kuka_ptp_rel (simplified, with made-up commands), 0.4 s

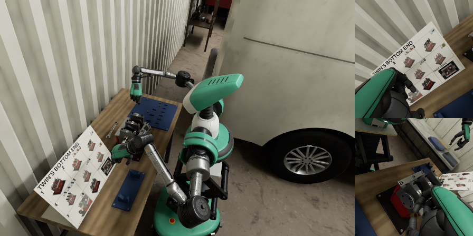R joints 102 49 -84 76 127 -95 -82, 511 -213 207, 0 0 -100, -40 92 0, 3, tips 18 34 106, 19 58 108, 6 45 62, -10 42 56, -22 42 51. L joints 101 101 -63 134 90 -81 34, 381 339 282, 0 1 -100, -100 1 0, 22, tips 15 -21 124, 15 -73 125, 6 -43 74, -10 -40 66, -21 -39 60. Torso joints 229. Base. Camera 96 935 1112, 9 -77 -63, -96 -23 14

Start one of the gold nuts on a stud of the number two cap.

R: PTP_REL {A1 0.60, A2 -20.60, A3 0.34, A4 -11.64, A5 -0.20, A6 -8.85, A7 -12.25}
R: GRIP(0.0)
L: PTP_REL {A1 -0.11, A2 0.05, A3 -0.13, A4 0.12, A5 -0.13, A6 0.14, A7 0.07}
SET_torso({t1 1.0})
